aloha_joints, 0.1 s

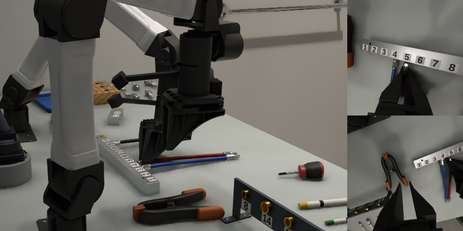R joints 19 -1 106 76 90 23, 267 -210 919, -2 0 -100, 8 100 0, 21. L joints 44 35 88 53 66 48, 277 -43 819, -24 -33 -91, -10 94 -32, 10. Camera -97 -1124 1278, 36 88 -30, 93 -37 2
[0.762, 0.615, 1.534, 0.931, 1.157, 0.831, 0.14, 0.328, -0.013, 1.847, 1.323, 1.564, 0.406, 0.28]

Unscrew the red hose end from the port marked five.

[0.792, 0.680, 1.401, 1.088, 1.241, 0.864, 0.34, 0.328, -0.013, 1.847, 1.323, 1.564, 0.406, 0.28]
